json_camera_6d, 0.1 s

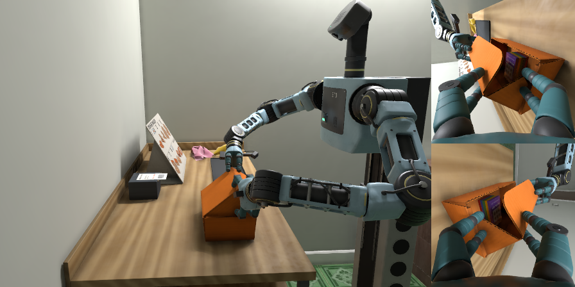R 63 116 1140, -5 65 -76, -3 -76 -65, 60, tips 19 -38 131, 19 38 131, -19 39 131, -19 -38 131. L 77 158 952, -19 27 95, 10 96 -25, 59, tips 19 38 131, 19 -38 131, -19 -39 131, -19 38 131. Base. Camera 490, -1 -98 -22
{"right": {"position": [0.063, 0.116, 1.140], "rotation": [0.998, 0.012, -0.061, -0.030, -0.757, -0.652], "gripper": 0.060, "thumb": [0.019, -0.038, 0.131], "index": [0.019, 0.038, 0.131], "middle": [-0.019, 0.039, 0.131], "ring": [-0.019, -0.038, 0.131]}, "left": {"position": [0.077, 0.158, 0.952], "rotation": [0.977, -0.052, 0.207, 0.105, 0.962, -0.251], "gripper": 0.059, "thumb": [0.019, 0.038, 0.131], "index": [0.019, -0.038, 0.131], "middle": [-0.019, -0.039, 0.131], "ring": [-0.019, 0.038, 0.131]}, "base": [0.000, 0.000, 0.000]}

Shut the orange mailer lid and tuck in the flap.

{"right": {"position": [0.063, 0.116, 1.140], "rotation": [0.998, 0.011, -0.057, -0.029, -0.756, -0.654], "gripper": 0.061, "thumb": [0.019, -0.038, 0.131], "index": [0.019, 0.039, 0.131], "middle": [-0.019, 0.037, 0.131], "ring": [-0.019, -0.038, 0.131]}, "left": {"position": [0.078, 0.159, 0.953], "rotation": [0.977, -0.054, 0.205, 0.106, 0.962, -0.252], "gripper": 0.058, "thumb": [0.019, 0.038, 0.131], "index": [0.019, -0.036, 0.132], "middle": [-0.019, -0.036, 0.131], "ring": [-0.019, 0.039, 0.131]}, "base": [0.000, 0.000, 0.000]}
